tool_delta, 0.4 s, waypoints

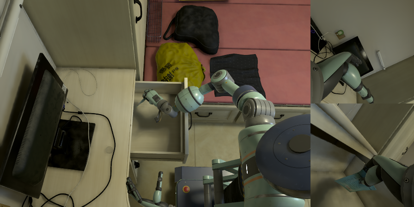R -59 1574 801, -36 84 41, -54 -54 65, 0, tips 13 44 124, 22 57 126, 4 56 126, -13 51 121. L -42 1102 235, -18 -17 97, 98 -5 17, 96, tips 15 12 123, 21 -106 124, 4 -106 125, -13 -107 122. Camera 2237, 0 90 44, 100 0 0

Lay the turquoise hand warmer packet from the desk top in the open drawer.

R501459518517500501500t502508498i499495498m500495498r500500501 L500501500500500500500
